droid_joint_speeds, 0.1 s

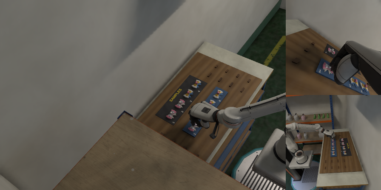R joints -39 -11 127 -72 44 72, 535 235 906, 26 -2 -96, 96 -5 26, 0, tips 30 63 114, 24 68 177, 9 62 105, -14 57 94, -31 55 85. Torso joints 318. Base. Camera 72 996 2332, 45 -42 -79, -78 -62 -12

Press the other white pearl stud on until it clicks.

[-0.01, -0.04, -0.07, 0.09, 0.07, -0.16, 1.00, 0.000, 0.000, 0.000, 0.000, 0.000, 0.000, 0.000, 0.000, 0.000, 0.000, 0.000, 0.000, 0.000, 0.000, 0.000, 0.001, 0.000, 0.000, 0.00]
